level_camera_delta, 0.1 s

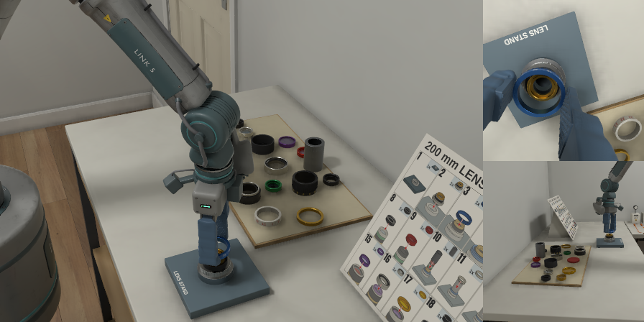R -45 670 817, 2 99 11, 21 -11 97, 54. Base. Camera 757, 0 53 85, 100 0 0

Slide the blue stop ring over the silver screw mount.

R500505501500500500487 B500500500
